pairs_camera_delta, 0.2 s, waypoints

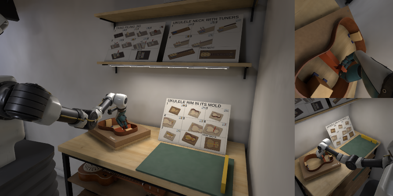R -158 201 1234, 45 86 23, -65 14 75, 12, tips 16 32 125, 23 59 126, 6 59 125, -11 43 56, -22 42 51. Base. Camera 1414, 0 -98 -21

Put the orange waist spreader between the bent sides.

position x=-12 y=+0 z=+11 rotation rx=-3.1 ry=+0.0 rz=-2.4 grip=-12 thumb thumb_x=+1 thumb_y=+10 thumb_z=-3 index index_x=-1 index_y=-6 index_z=-2 middle middle_x=+0 middle_y=-4 middle_z=-1 ring ring_x=+0 ring_y=+0 ring_z=+0 little little_x=+1 little_y=+0 little_z=+1 | base forward=+0 left=+0 turn_left=-0.1
